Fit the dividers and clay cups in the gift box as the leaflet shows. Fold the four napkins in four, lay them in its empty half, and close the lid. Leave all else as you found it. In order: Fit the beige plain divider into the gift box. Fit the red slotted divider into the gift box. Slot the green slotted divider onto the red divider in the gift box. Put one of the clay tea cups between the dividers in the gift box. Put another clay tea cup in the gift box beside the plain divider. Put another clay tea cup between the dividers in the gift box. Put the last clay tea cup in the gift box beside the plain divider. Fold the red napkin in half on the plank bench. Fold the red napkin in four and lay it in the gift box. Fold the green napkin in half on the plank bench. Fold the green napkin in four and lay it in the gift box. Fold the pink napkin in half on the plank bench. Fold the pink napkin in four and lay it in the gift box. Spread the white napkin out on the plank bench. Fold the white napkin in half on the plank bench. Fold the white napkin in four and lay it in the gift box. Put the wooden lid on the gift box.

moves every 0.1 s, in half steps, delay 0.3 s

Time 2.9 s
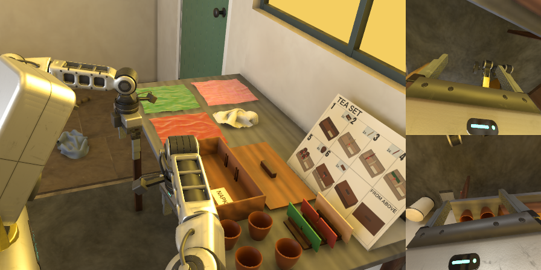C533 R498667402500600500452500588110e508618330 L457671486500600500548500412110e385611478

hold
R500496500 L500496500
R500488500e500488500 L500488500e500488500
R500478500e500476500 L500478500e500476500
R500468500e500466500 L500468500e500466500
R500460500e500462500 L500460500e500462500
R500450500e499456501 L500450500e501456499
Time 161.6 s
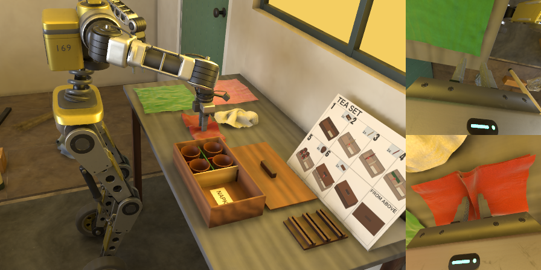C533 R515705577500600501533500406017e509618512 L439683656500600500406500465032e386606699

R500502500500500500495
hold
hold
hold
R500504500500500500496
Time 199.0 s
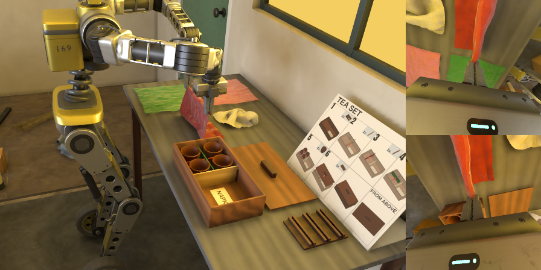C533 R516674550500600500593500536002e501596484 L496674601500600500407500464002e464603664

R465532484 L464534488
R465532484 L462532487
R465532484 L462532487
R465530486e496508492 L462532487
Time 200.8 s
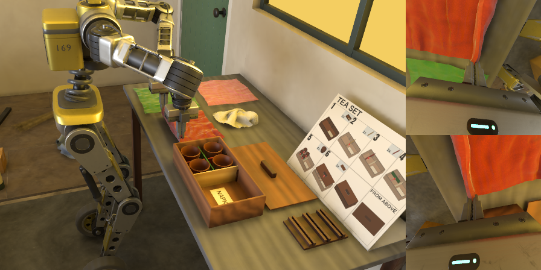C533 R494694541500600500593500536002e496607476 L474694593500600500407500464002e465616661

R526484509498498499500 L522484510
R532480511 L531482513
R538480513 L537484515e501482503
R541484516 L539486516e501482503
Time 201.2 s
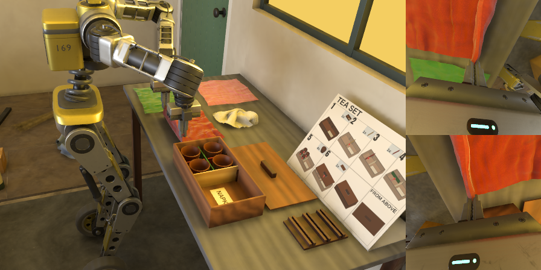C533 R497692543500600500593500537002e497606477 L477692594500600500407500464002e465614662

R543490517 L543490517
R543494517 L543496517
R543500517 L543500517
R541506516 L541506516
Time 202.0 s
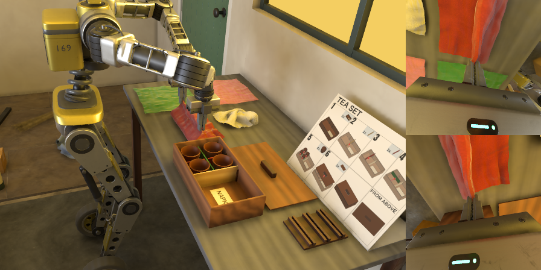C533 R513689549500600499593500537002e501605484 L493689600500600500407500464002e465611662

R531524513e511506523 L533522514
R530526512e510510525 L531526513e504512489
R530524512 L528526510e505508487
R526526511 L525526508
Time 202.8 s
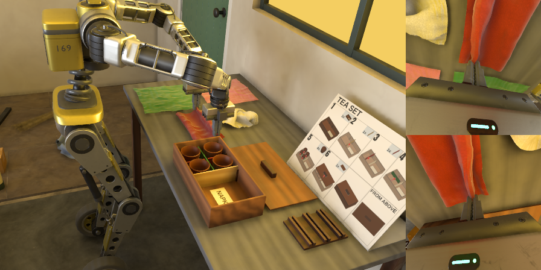C533 R528699555500600499593500537002e506609495 L508699605500600500407500464002e466617658

R506508502 L506508502
L502504501
R500502500
hold
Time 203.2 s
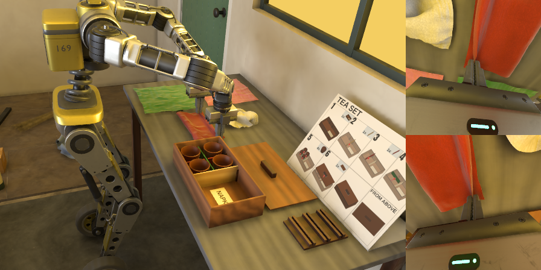C533 R530703556500600500593500537002e507612498 L511703607500600500407500464002e466620656

hold
R502500501500500500510 L502500501500500500510
R504500501500500500508 L504500501500500500508
R504500501500500500506 L504500501500500500507
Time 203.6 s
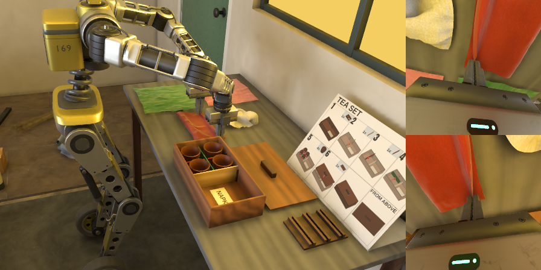C533 R530703556500600500593500537002e507612498 L511704607500600500407500464002e466620656

R506500502 L506500502
R506500502500500500511 L506500502500500500507
R506500502 L506500502
R506500502 L506500502
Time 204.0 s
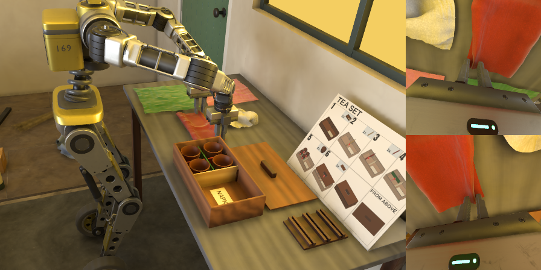C533 R532703556501600500593500537018e507612499 L512704607500600500407500464019e467620656

hold
hold
hold
R502500501 L503500503
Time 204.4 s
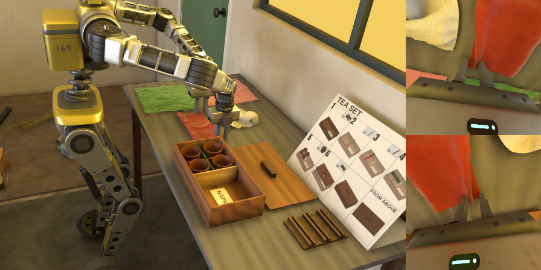C533 R533703557501600500593500537026e507613499 L513704607500600500407500464026e467620655

R506500502 L507500505
R511502506502500501500 L511500504
R514502507 L515500505
R521500507 L518498508
R522494510 L520494509500498500500
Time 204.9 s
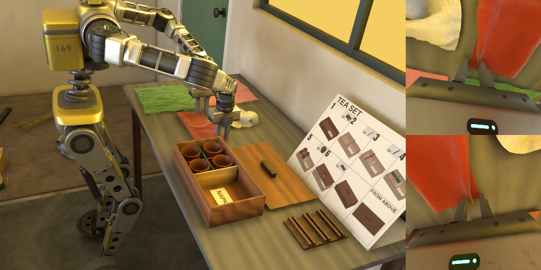C533 R533703557500600500593500537026e507613500 L514704608500600500407500464026e467621655

R520486509 L519486511
R517476506500502500500 L515476512
R510468501500506500500 L506468513
R502462501500510500507 L497462516500500500506
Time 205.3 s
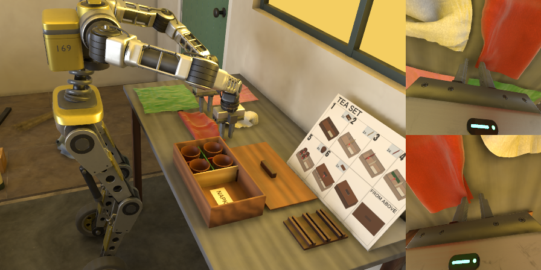C533 R538703559500600500593500537026e508613502 L518703610500600500407500463026e467621654

R494462498500516500500 L487460519
R487464494500522500500 L480460521e491464533
R486464493500526500500 L478460522e489468532
R484466490500526500500 L476462521e484474535
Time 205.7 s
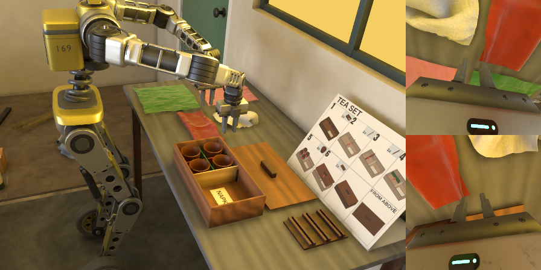C533 R539695559500600500596500529033e508609501 L518694613500600500407500463032e466616658

R484470492500524500500 L476468519
R486476493499520502500 L479474518
R491480495499514502500 L485478512
R494488498500510500500 L491486507
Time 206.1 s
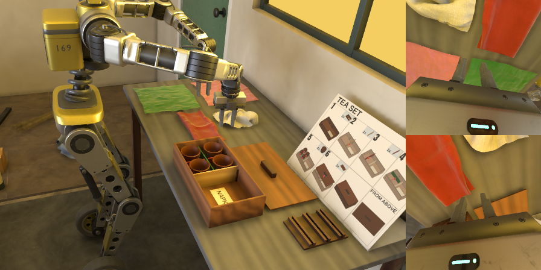C533 R536688558500600501599500513033e507606498 L513687617500600500407500463032e464611664

R496494499
hold
L500500500
hold
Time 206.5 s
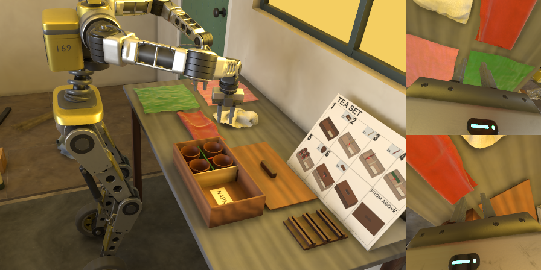C533 R534684557500600500600500503033e506604495 L510683620500600500407500463032e461608669

L497500501
R500502500500504500500 L493500502
R498504499500510500500 L487500506
R494506498500516500500e502496501 L478498514
R491506497500522500503 L468496519
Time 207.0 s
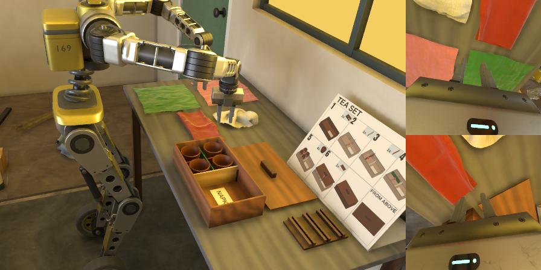C533 R534684557500600500600500502033e506604495 L510683620500600500407500463032e461608669

R488506498500528500500 L459496522
R487510495500532500500 L451496525
R487510495500534500500 L448496527
R487510494500534500500 L451496525500502500500
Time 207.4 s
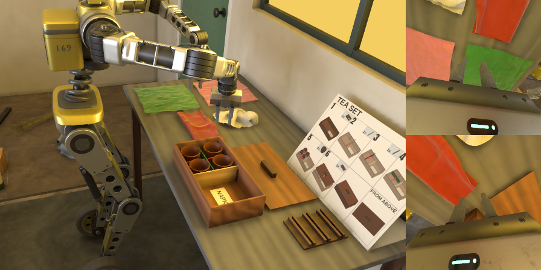C533 R532685556500600500599500485036e506604494 L503682624500600500407500463032e456607675

R487510494500534500500 L451496525
R489510494500534500500 L450496527
R488508498500534500500 L450496527e462488529
R486508497499534502500 L448496527
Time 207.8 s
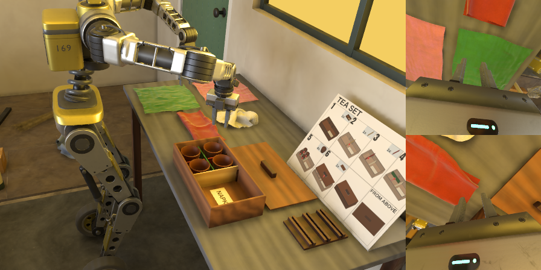C533 R530687555500600500593500463036e506605493 L493681629501600500407500464032e450606681

R487510495499534502500 L448496527
R489510496498534499500 L450496527
R489510496498532499500e500498500 L448498527
R489512496500530500500 L446500528
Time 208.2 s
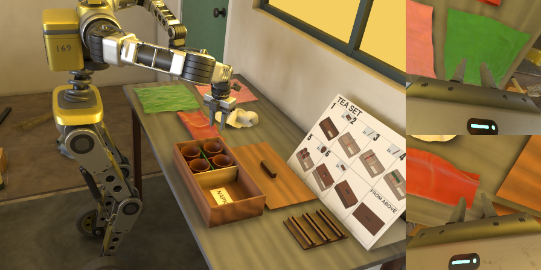C533 R527689554499600500580501440036e505606492 L482680635501600500407500464032e441604688

R491512497500528500500 L443502529
R491514497500524500500 L438508532
R492518497500518500500 L433512534
R492520497500516500500 L431516535
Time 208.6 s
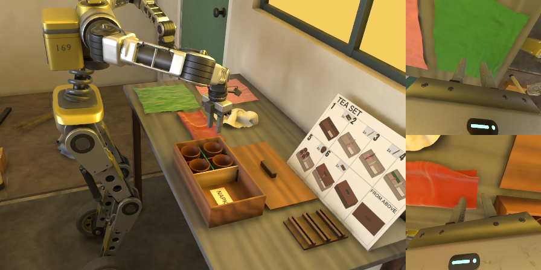C533 R524692553500600500564500423036e505606491 L471680641501600500407500464032e430603694

R494520498500514500500 L428518537
R494520498500512500500 L428518537
R496518499500512500500 L434518532
R497514497500510500500 L446514528
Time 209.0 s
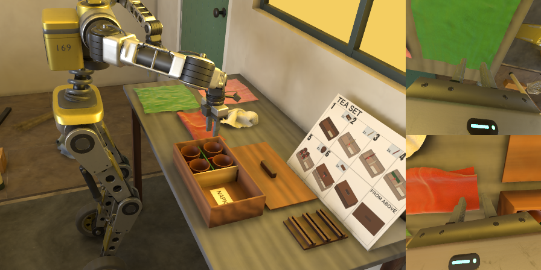C533 R523696553499600500551500414036e505609491 L454683649500600500407500464032e408605700

R497512497500506500500 L462510519
R498508499500504500500 L475506512
L487504506
hold
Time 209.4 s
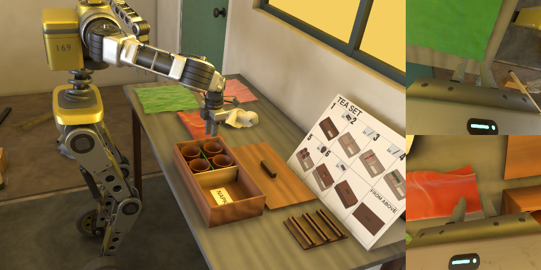C533 R522699552499600500545500411036e505610491 L443686655501600500407500464032e393606700

hold
hold
hold
hold
L502500501
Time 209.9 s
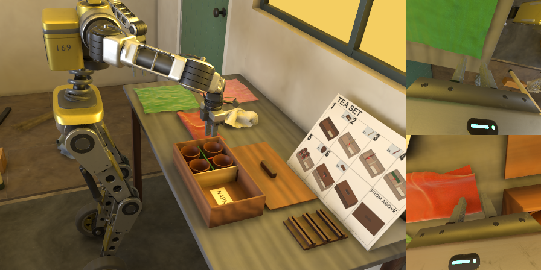C533 R522700553499600500544500410036e505611491 L440687656500600500407500464032e388606699

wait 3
R500502500
R500506500
R500508500
R500512500
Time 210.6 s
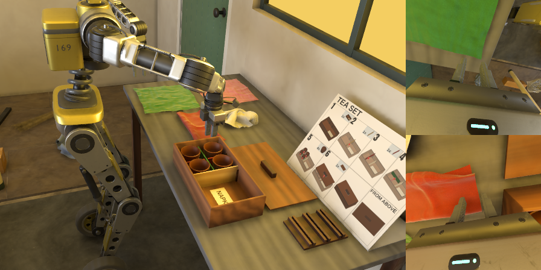C533 R522700553499600500544500410036e505611491 L440687656500600500407500464032e389606700

R498514499501500498500
R498516499
R500516500
R500514500
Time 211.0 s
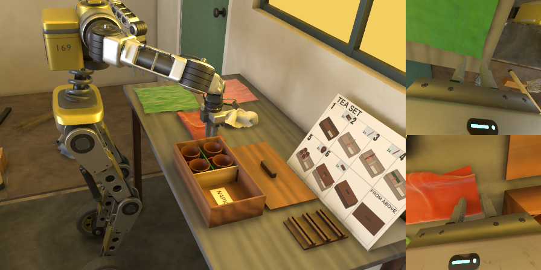C533 R522702552500600500544500410036e505612492 L440687656500600500407500464032e389606700

R500510500
R500506500
hold
L502500501
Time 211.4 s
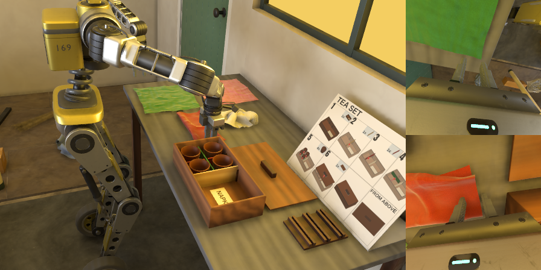C533 R522705552500600500544500410035e505613493 L440687656500600500407500464032e389606700

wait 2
R499506502498500499497
R496506505498500499493
R495506507
R496506505500500500495
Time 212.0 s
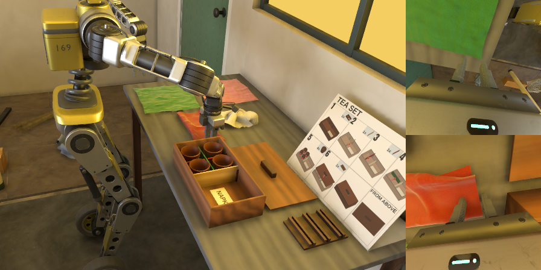C533 R522705553500600500544500410034e505613493 L440687656500600500407500464032e389606700

R497506503
R497506501500500500496
R497506503
R497506503498500499496
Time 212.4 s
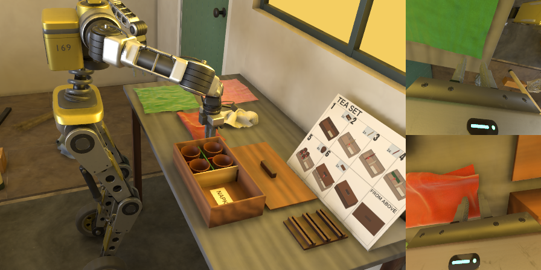C533 R521705554501600500544500410023e505614494 L440687656500600500407500464032e389606700

R497506503
R497506503499500502497
R496506505
R496506505500500500497
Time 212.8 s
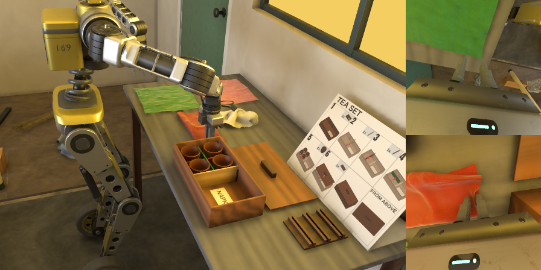C533 R521705555501600500544500410015e505614494 L440687656500600500407500464032e389606700

R494506504
R495506502500500500497
hold
R497506501499500502505
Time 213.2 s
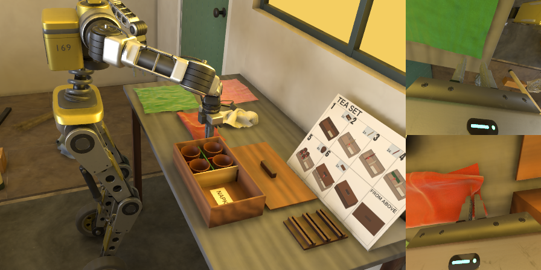C533 R520705556501600500544500410007e505614495 L440687656500600500407500464032e389606700

R497506501499500502495
R498506499
hold
hold
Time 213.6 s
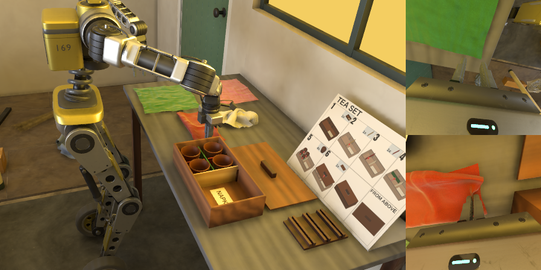C533 R520705556500600500544500410002e506614495 L440687656500600500407500464032e389606700

hold
R499506497
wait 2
R498502499
R498498499
R497490501
R499482504e503484499
R499478504
R498478506
R499482504
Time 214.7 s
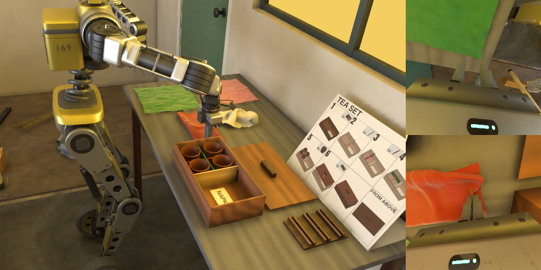C533 R520704556500600500544500410002e506614495 L441687656500600500407500464032e389606700

R499490502
R499496502
hold
hold
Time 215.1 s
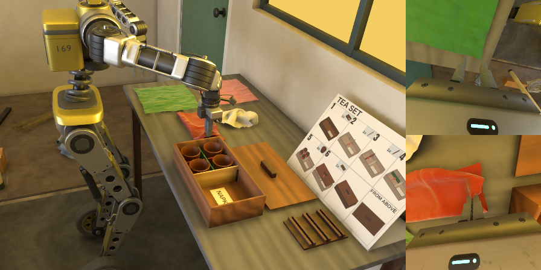C533 R519700557500600500544500410002e506611495 L440687656500600500407500464032e388607699

hold
R500502500
R499506502
R499510502
R501514504
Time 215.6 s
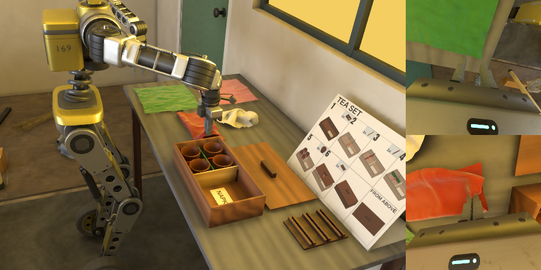C533 R519699557500600500544500410002e506611495 L440687656500600500407500464032e388607699

R501514504
R501512504
R499510502
R499508502
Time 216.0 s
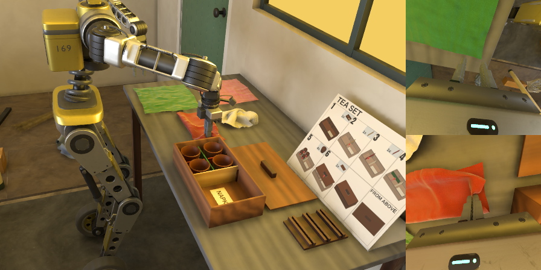C533 R519702558500600500544500410002e506612496 L440687656500600500407500464032e388607699

hold
L500500500
hold
R501500498
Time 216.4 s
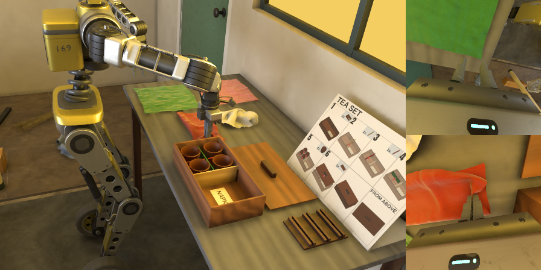C533 R519703559500600500544500410002e507613497 L440687656500600500407500464032e388607699

R500500500
R501500498500500500510
R501500496500500500508
R505500493500500500506
R505500491
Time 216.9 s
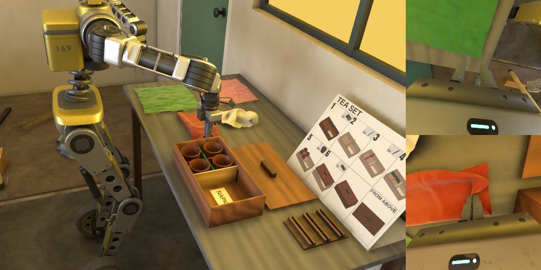C533 R519704558500600500544500410002e506613497 L440687656500600500407500464032e388607699

R505500491500500500508
R505500491
R505500491500500500508
R503500492
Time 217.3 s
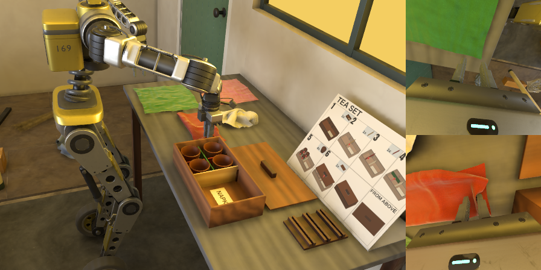C533 R520704557500600500544500410018e506613496 L440687656500600500407500464032e388607699

R502500494
hold
hold
hold
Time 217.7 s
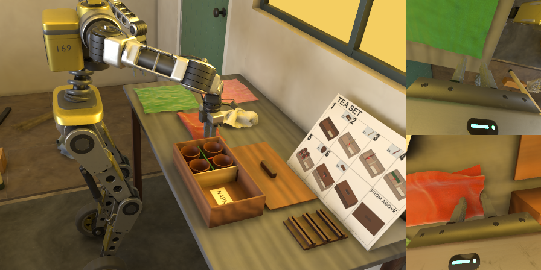C533 R521704555500600500544500410034e506613495 L440687656500600500407500464032e388607699

R499500502
R499500504
R496504505
R496508505
R496510505
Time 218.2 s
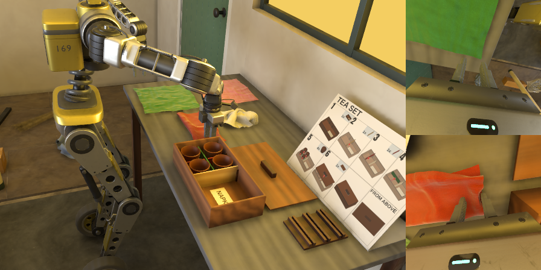C533 R521704555500600500544500410034e506613494 L440687656500600500407500464032e388607699

R498508506
R499506504
R497508501502500501500
hold
